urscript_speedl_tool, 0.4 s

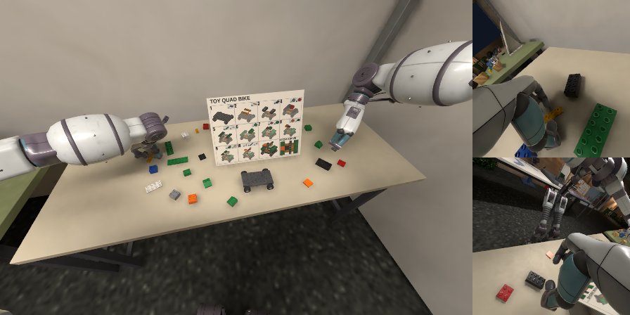R 419 478 462, 0 100 0, -63 0 -78, 26, tips 24 26 133, 25 90 135, 9 55 93. L -423 603 491, 0 100 1, 99 0 -10, 19, tips 24 -31 133, 25 -86 135, 8 -54 93. Base. Head 6 51. Camera 606, 0 77 63, 100 0 0

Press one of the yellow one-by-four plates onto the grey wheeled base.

speedl(in_tool([0.000, 0.000, 0.000, 0.00, 0.00, 0.00]), a=5) # right
rq_move(200) # right
set_thumb([0.000, 0.000, 0.000]) # right
set_index([0.000, 0.000, 0.000]) # right
set_middle([0.000, 0.000, 0.000]) # right
speedl(in_tool([0.000, 0.000, 0.009, 0.00, 0.00, 0.00]), a=5) # left
rq_move(213) # left
set_thumb([0.000, 0.000, 0.000]) # left
set_index([0.000, 0.000, 0.000]) # left
set_middle([0.000, 0.000, 0.000]) # left
set_base([0.000, 0.000, 0.000])
set_head([0.00, 0.00])
